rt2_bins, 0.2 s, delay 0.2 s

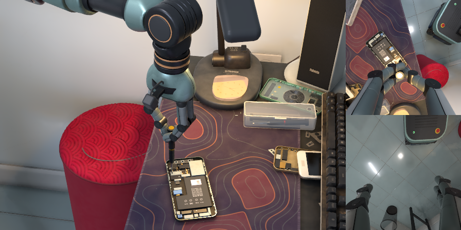R 432 -237 65, 0 0 -100, 0 100 0, 126, tips 0 -75 146, 12 74 147, -12 74 147. L 472 569 120, -3 -5 -100, -92 -40 5, 0, tips 0 5 145, 12 -5 146, -12 -4 146. Camera 1127 124 826, -63 44 -65, 58 81 -1

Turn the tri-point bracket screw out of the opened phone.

0 128 128 128 128 128 128 0 128 128 128 128 128 128 128 128 128 129 128 129 127 127 176 255 128 128 128 128 128 128 128 128 128
